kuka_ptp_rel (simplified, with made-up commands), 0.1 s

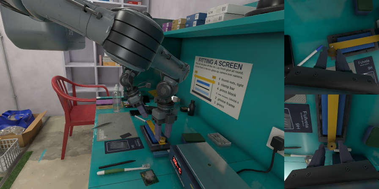R joints 68 31 -94 89 -74 -18 -148, 459 -158 822, 0 0 -100, 92 40 0, 40. L joints 66 21 -107 109 -61 -58 -21, 400 34 830, 50 -8 -86, -17 -99 -1, 26. Torso joints 465. Base. Camera 319 -706 1185, 8 95 -31, 100 -7 4

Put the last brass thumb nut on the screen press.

L: PTP_REL {A1 0.44, A2 0.33, A3 -0.50, A4 -0.80, A5 2.73, A6 0.91, A7 -2.24}
L: GRIP(0.4)
